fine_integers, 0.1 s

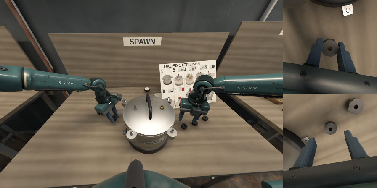R 409 -254 78, -1 0 -100, -26 -97 0, 56. L 459 128 53, -12 -23 -97, -89 46 0, 29. Base. Camera 116 -4 475, 80 -4 -61, -5 -100 0
40897,-25398,7824,-31119,4043,125,5591,45871,12836,5269,15132,-24828,1953,2855,0,0,0

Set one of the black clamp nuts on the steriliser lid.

40899,-25402,7819,-31119,4043,124,5591,45920,12685,11194,16112,-24300,2022,23,6,-4,-2
